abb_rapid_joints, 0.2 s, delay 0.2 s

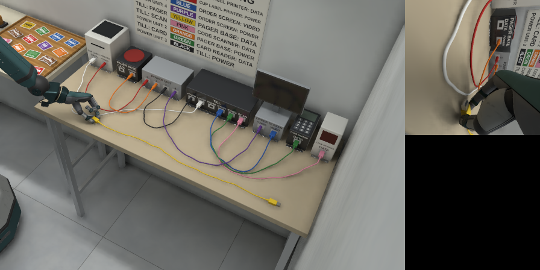R joints -34 66 83 -27 -62, 673 381 865, 73 -15 -67, 20 98 0, 4, tips 15 32 124, 16 59 126, 6 44 69. Torso joints 711. Base. Camera 1504 -458 2039, -27 62 -74, 88 47 6
MoveAbsJ [-33.6,65.7,83.2,-26.5,-61.5], vmax, fine, tool0;
g_MoveTo 4.1;
Set_thumb [15.2,32.4,124.2];
Set_index [15.5,59.1,126.0];
Set_middle [6.3,44.0,69.4];
Set_torso [711.4];
Set_base [0.0,0.0,0.0];

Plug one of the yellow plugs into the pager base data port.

MoveAbsJ [-33.6,62.5,85.1,-25.3,-61.5], vmax, fine, tool0;
g_MoveTo 0.0;
Set_thumb [15.2,38.4,123.3];
Set_index [16.6,52.2,124.0];
Set_middle [6.4,44.1,64.7];
